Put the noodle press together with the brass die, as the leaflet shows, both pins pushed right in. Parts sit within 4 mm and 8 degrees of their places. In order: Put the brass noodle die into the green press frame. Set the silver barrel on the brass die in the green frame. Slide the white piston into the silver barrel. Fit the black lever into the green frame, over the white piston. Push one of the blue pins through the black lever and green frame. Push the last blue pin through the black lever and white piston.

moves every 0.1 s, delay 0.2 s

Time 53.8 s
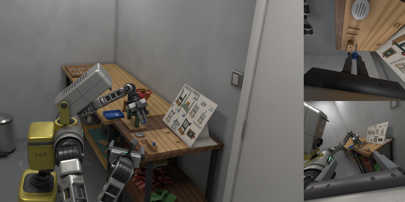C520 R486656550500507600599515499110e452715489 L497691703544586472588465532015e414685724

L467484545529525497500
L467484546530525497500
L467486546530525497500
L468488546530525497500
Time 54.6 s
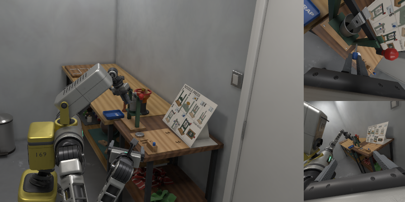C520 R486656550500507600599515499110e452715489 L471680741549586514574468442015e380664723

L471491546528523497500
L478493544525520498500
L490497535516514499500
L500500524508507500500
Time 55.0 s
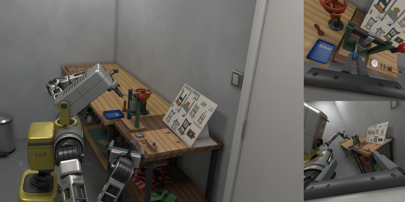C520 R486656550500507600599515499110e452715489 L460676760560575529549494413015e365656715

L504501513503503500500
L502500506502501500500
L501500502
hold
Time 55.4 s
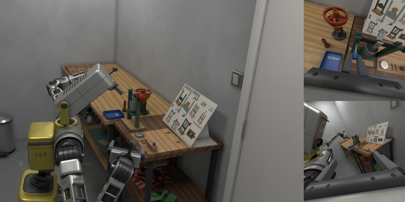C520 R486656550500507600599515499110e452715489 L460676767563572530543500410015e366657716

hold
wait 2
L504500502
L508500504
L510500505
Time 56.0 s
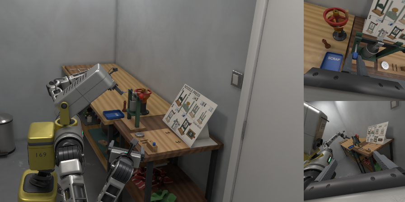C520 R486656550500507600599515499110e452715489 L461676768563572530543501410015e367658717

L510500505
L511500506
L513500506
L510501505
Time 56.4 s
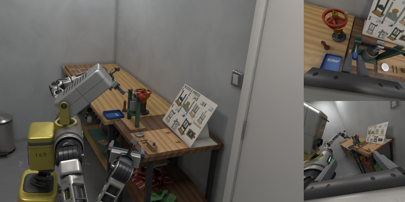C520 R486656550500507600599515499110e452715489 L464676769562572530543501410015e372660719

hold
hold
hold
L507500503
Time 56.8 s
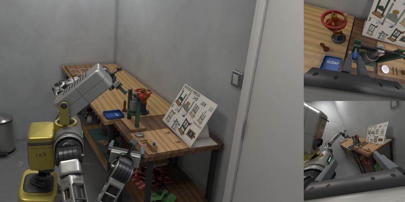C520 R486656550500507600599515499110e452715489 L467676771562572530543501410015e374661720

L511500505
L512501506
L510501505
hold
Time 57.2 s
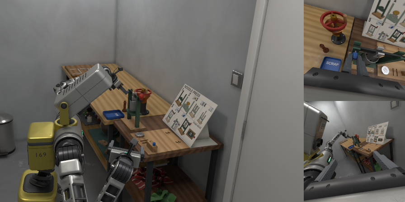C520 R486656550500507600599515499110e452715489 L469676772562572530543501410015e377663722

hold
hold
L502500501
L499501499500500500514
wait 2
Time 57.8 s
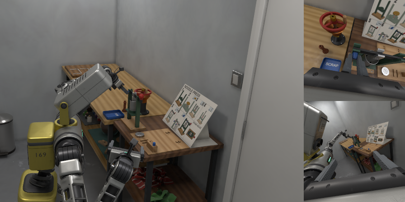C520 R486656550500507600599515499110e452715489 L470676772562572530543501410015e377663722

hold
hold
hold
hold
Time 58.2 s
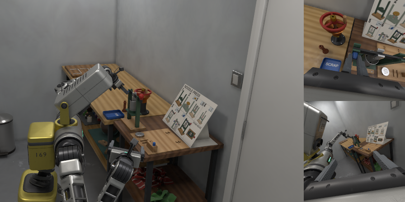C520 R486656550500507600599515499110e452715489 L470677772562572530543501410029e377663722

hold
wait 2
L489496489498499500504
L482494477494496501500
L491500465487489503500
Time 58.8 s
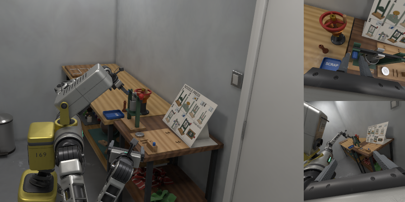C520 R486656550500507600599515499110e452715489 L469677771562573530543500410030e375661721

L509512456480484504500e509506505
L520519452476482505500
L521518451475481505500
L521519452475480506500
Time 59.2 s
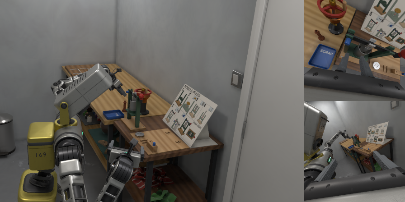C520 R486656550500507600599515499110e452715489 L468678755554581523558484420033e377662722

L522518452476481505500
L523518452476481505500
L524517452476480505500
L526516452475480505500
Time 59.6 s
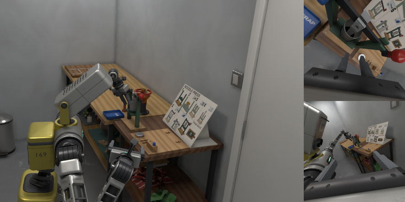C520 R486656550500507600599515499110e452715489 L477687732541591503581465453033e392672726

L526516452475481505500
L527516453475481505500
L528515454475481505500
L530515455476481505500
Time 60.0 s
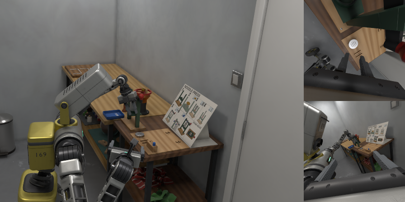C520 R486656550500507600599515499110e452715489 L487693714536592484592462487033e407681725

L531515456476481506500
L532514457476480505500
L533513457476480505500
L532513459476481505500
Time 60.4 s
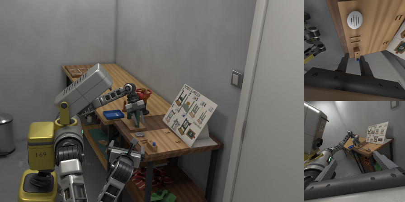C520 R486656550500507600599515499110e452715489 L501700692536584460592475530033e418689722

L531512463478483504500
L524509472483487503500
L517506481488491502500
L509504490493494501500
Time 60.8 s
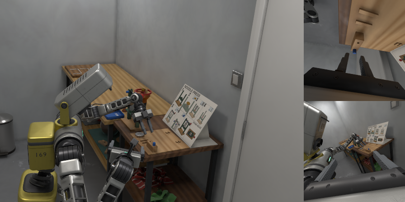C520 R486656550500507600599515499110e452715489 L512705677541573446584493555033e426697717

L504502495
hold
L501500500500500500500
hold
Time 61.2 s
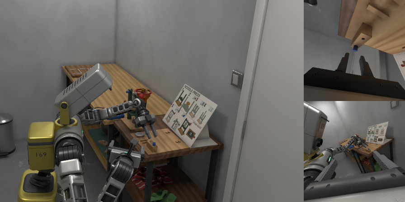C520 R486656550500507600599515499110e452715489 L515706673544569443579500561033e427699716

L500500500
hold
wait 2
L505510494500500500497
L509519489
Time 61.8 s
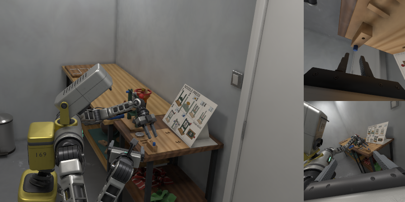C520 R486656550500507600599515499110e452715489 L515706673544569442579500561033e427699716

L508521490
L504516495
L501509498
hold
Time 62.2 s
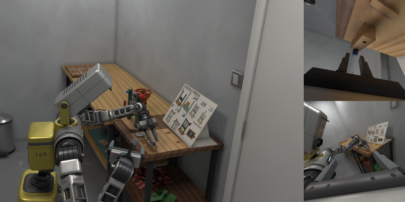C520 R486656550500507600599515499110e452715489 L518714669544569442579500561030e428702714

L500500500
L500500500500500500471
hold
hold
hold
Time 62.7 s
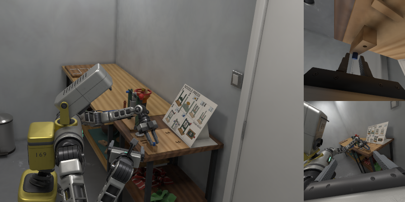C520 R486656550500507600599515499110e452715489 L518715669544569442579500561015e428702714

hold
hold
L500487500
L499474501
L495466505504503499500
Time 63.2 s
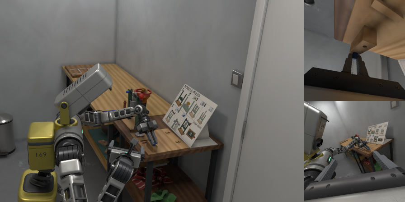C520 R486656550500507600599515499110e452715489 L518713669544569442579500561015e428701714

L489467512508507498500
L478474524516513497500
L468483534524518495500
L464488540527522494500
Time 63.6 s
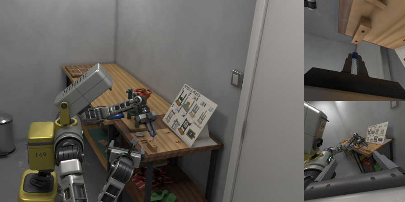C520 R486656550500507600599515499110e452715489 L512699676540576449587487548015e429694717

L464489541528523494500
L464488542528522495500
L464487542528522495500
L465486542528522494500
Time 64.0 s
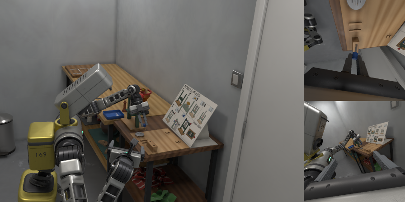C520 R486656550500507600599515499110e452715489 L497694695535589472594466508015e420685723

L467486542528522494500
L467486543528522495500
L468486544529522495500
L470485544529523494500
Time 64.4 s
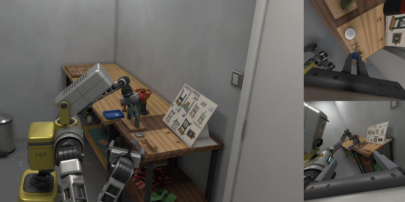C520 R486656550500507600599515499110e452715489 L485688711538592494587462468015e405678726

L471483544528523494500
L472483545528522494500
L474483545528522494500
L479484545526521494500
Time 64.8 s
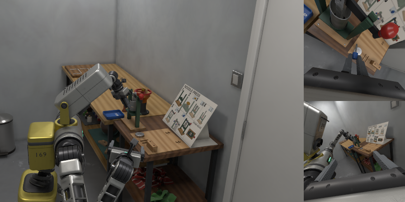C520 R486656550500507600599515499110e452715489 L471681733551584520563479426015e380664723

L485486544523518495500
L495492535515512497500
L503497524507506499500
L505500513503502500500
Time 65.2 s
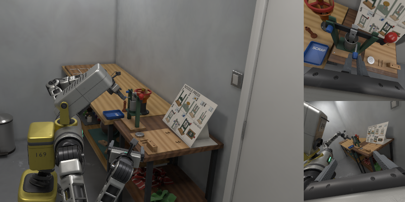C520 R486656550500507600599515499110e452715489 L467676748561573529545498411015e366657716

L503500506
hold
L500500501
hold
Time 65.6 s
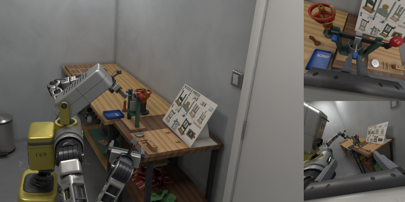C520 R486656550500507600599515499110e452715489 L468676752562573530543500410015e367658717

hold
hold
L504500502
L508501504
L511501505
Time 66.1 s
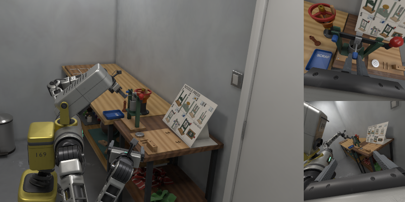C520 R486656550500507600599515499110e452715489 L468676752562573530543500410015e368658717

L511500506
L511500506
L512501506
L510501505
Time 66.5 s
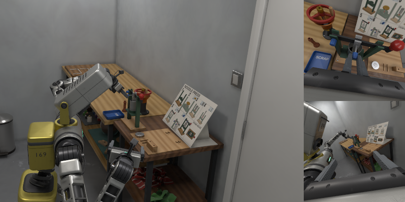C520 R486656550500507600599515499110e452715489 L472676754562573529543500410015e373660720

hold
L503501502
hold
L503501502
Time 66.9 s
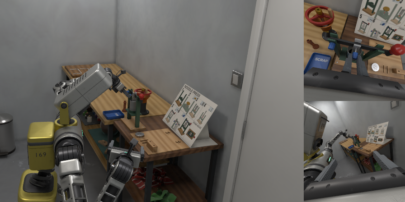C520 R486656550500507600599515499110e452715489 L474676755562573529543500410015e375661721

L507500504
L511500506
L512501507
L511501505
hold
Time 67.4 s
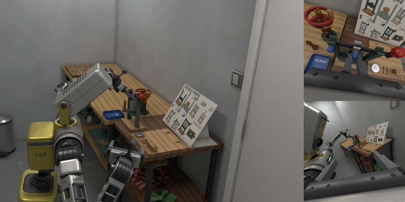C520 R486656550500507600599515499110e452715489 L477676756562573529543500410015e379664722

hold
L504500502
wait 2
L501500501
L498500499500500499514
L497500498
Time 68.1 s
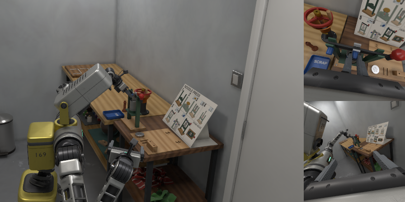C520 R486656550500507600599515499110e452715489 L478676756562573529543500410015e380664723

hold
hold
hold
hold
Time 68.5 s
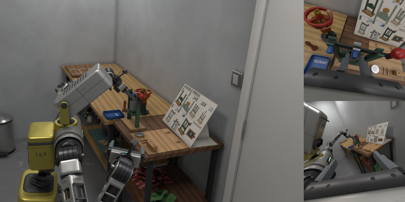C520 R486656550500507600599515499110e452715489 L477676756562573529543500410029e378663722

L486493493501500500540e486495494
L472486486501500500540e471487486
L464478482500500500527
L465476482
L472479486
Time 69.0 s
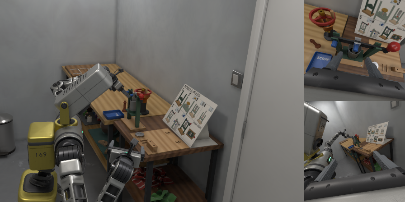C520 R486656550500507600599515499110e452715489 L467671751562572530543500410070e368659718

L481485490
L491492495
L496497498
L498499499
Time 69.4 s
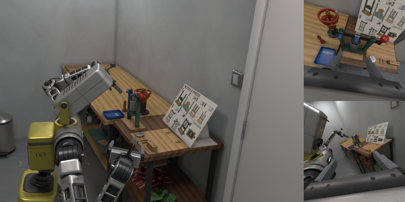C520 R486656550500507600599515499110e452715489 L458664747562573530543500410070e362656713

hold
hold
hold
hold
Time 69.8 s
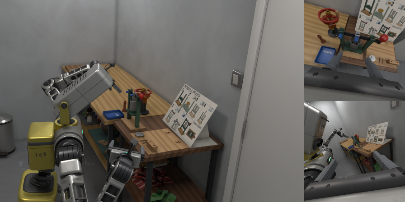C520 R486656550500507600599515499110e452715489 L457664747562573530543500410070e361656713

hold
hold
hold
hold
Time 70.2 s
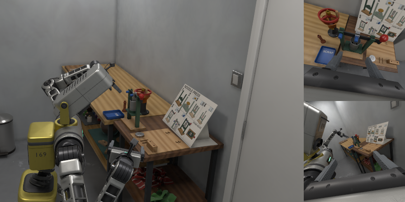C520 R486656550500507600599515499110e452715489 L457664747562573530543500410070e361656713

hold
hold
hold
hold
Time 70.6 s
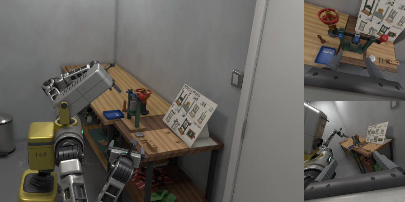C520 R486656550500507600599515499110e452715489 L458664747562573530543500410070e361656713

done
